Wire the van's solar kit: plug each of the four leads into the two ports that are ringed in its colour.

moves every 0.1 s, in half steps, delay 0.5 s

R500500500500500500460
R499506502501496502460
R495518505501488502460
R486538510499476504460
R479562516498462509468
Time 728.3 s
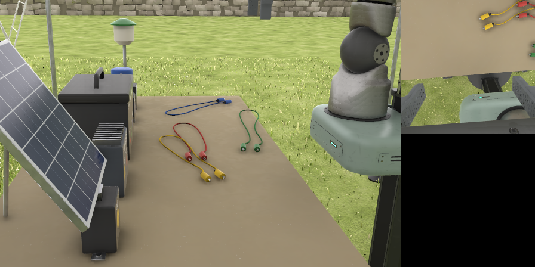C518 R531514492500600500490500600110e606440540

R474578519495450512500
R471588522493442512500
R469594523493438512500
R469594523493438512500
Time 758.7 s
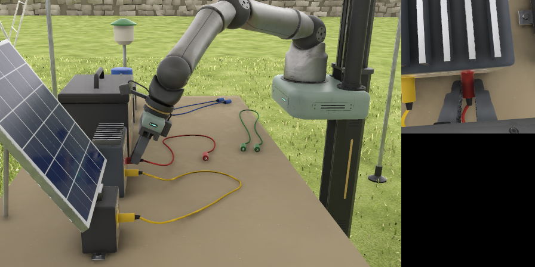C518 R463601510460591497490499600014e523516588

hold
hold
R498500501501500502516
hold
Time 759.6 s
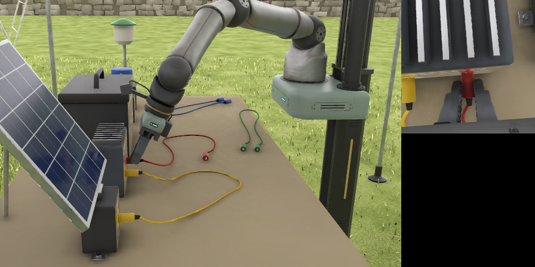C518 R462601510458591496490500600030e523515588

R542456526498472509500
R552462542496456516500
R557476551494444518500e523384562
R561490558494438516500e526400559
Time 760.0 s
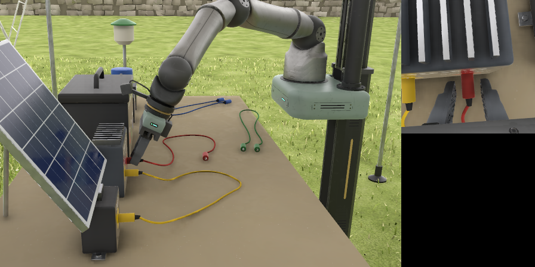C518 R463599510458591496490500600030e524512589

R564498562494436510500e522420560
R564506562497436503500e512442561
R566512561501434498500e498462563
R566518561507434494500e497470552
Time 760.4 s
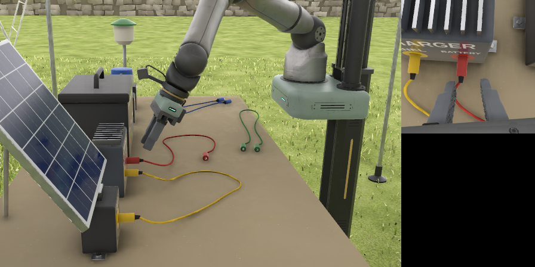C518 R472591516452586482466500594030e526489601

R564524562511434495500
R561528558513436494500e541472477
R558528555515440494500e547478461
R548524547515450496500e534488466
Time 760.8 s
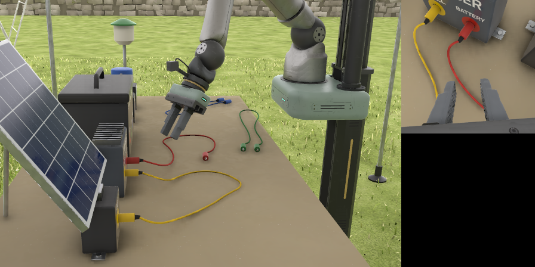C518 R486591530462582457425500567030e529475614

R533516533512466499500e519496478
R517510516508480500500e509500487
hold
hold
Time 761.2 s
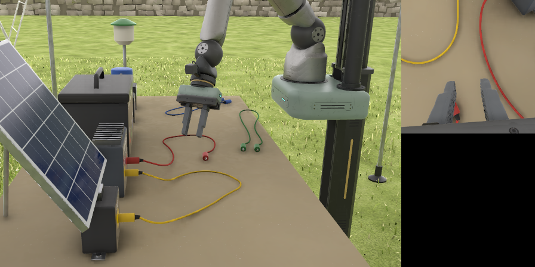C518 R500595543488587452403500523030e535469614

R500500500
hold
R499504498
R500510494500498500500
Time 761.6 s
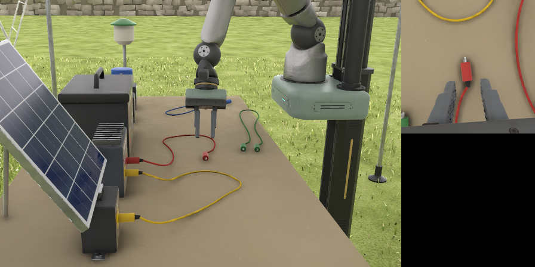C518 R506598550500591458400500500030e537469611

R501520487
R501532481500496500500
R501538481
R500534485500498500500
R499526490
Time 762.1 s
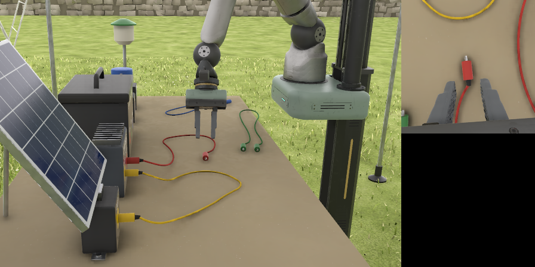C518 R506599549500591458400500500030e537470611

R500520492
R500514494
hold
hold
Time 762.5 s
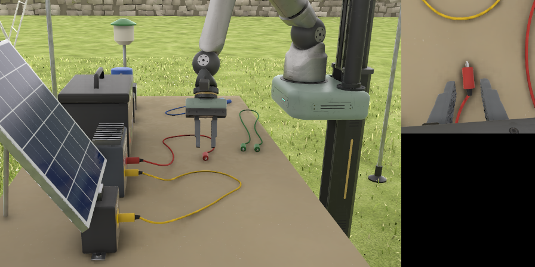C518 R506606546501591458400500498030e532476608

R500500500500500500470
R500500500
hold
hold
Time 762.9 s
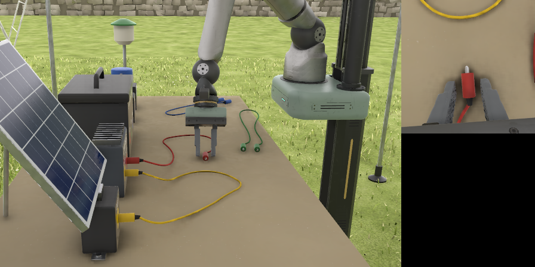C518 R506610544501591458400500497030e530478607

hold
hold
R498482501
R496464501500506500500
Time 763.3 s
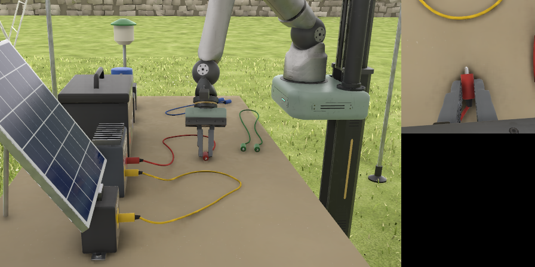C518 R506610544501591458400500497014e530478607

R486454504498528501500
R474454505496548499500
R467462509496560501500
R465474509496564501500
R465482507497566503500e497492519
R461484508497568503500e491498515
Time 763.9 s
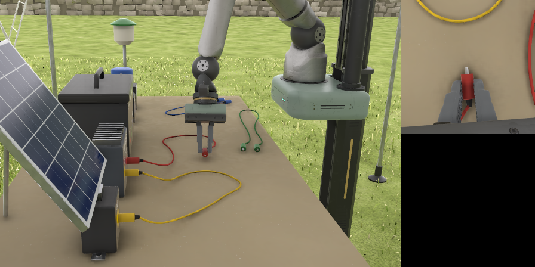C518 R505605544499591458400500502014e534473608

R459486511499568502500e503498495
R455488510499566502500e510502483
R447492512500566500500
R440498516501566498500
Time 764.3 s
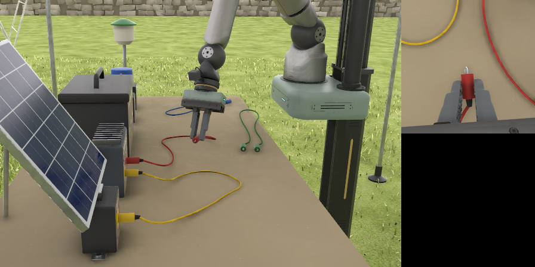C518 R498597546479589460412500547014e537469611

R434512515502560493500
R431522514502552491500
R447528510500534494500
R469528502499514498500
